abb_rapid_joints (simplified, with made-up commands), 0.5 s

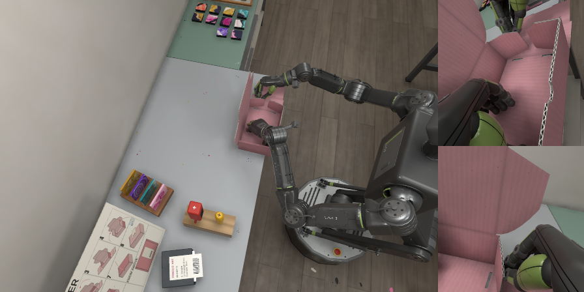R joints 41 27 -25 90 47 -57 28, 627 -139 899, 20 51 -84, 96 5 26, 0, tips 14 40 125, 21 49 125, 4 54 125, -12 51 121, -28 53 109. L joints 55 17 -48 90 44 -78 14, 553 19 867, 0 0 -100, -79 61 -1, 60, tips 14 -7 124, 22 -82 125, 4 -84 125, -13 -85 122, -28 -87 109. Torso joints 360. Base. Camera 432 629 2025, 20 -38 -90, -89 -45 -1
T_ROB_R: MoveAbsJ [40.6,27.2,-25.0,89.7,47.3,-57.1,27.7], v10, fine, tool0;
T_ROB_R: g_MoveTo 0.0;
T_ROB_R: Set_thumb [14.3,39.8,124.9];
T_ROB_R: Set_index [21.0,49.4,125.3];
T_ROB_R: Set_middle [3.7,54.3,125.0];
T_ROB_R: Set_ring [-12.2,50.8,121.4];
T_ROB_R: Set_little [-27.7,53.0,109.1];
T_ROB_L: MoveAbsJ [54.5,17.3,-48.4,90.4,43.7,-78.3,13.5], v10, fine, tool0;
T_ROB_L: g_MoveTo 60.5;
T_ROB_L: Set_thumb [13.8,-7.4,123.8];
T_ROB_L: Set_index [21.6,-82.0,124.9];
T_ROB_L: Set_middle [3.9,-83.7,124.6];
T_ROB_L: Set_ring [-12.6,-84.9,121.8];
T_ROB_L: Set_little [-27.6,-87.2,109.4];
Set_torso [360.2];
Set_base [0.0,0.0,0.0];

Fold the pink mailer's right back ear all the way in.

T_ROB_R: MoveAbsJ [35.7,20.4,-27.8,97.7,24.8,-52.8,38.6], v150, fine, tool0;
T_ROB_R: Set_thumb [19.6,76.2,105.5];
T_ROB_R: Set_index [18.9,31.7,116.0];
T_ROB_R: Set_middle [4.2,45.4,120.8];
T_ROB_R: Set_ring [-12.1,50.6,121.4];
T_ROB_R: Set_little [-27.6,52.8,109.1];
T_ROB_L: MoveAbsJ [53.8,17.3,-48.9,89.9,43.2,-77.8,13.5], v20, fine, tool0;
T_ROB_L: g_MoveTo 59.1;
T_ROB_L: Set_thumb [15.5,-10.7,124.2];
T_ROB_L: Set_index [21.2,-83.8,125.2];
T_ROB_L: Set_middle [3.8,-84.3,125.4];
T_ROB_L: Set_ring [-12.6,-84.4,121.7];
T_ROB_L: Set_little [-27.4,-87.2,109.7];
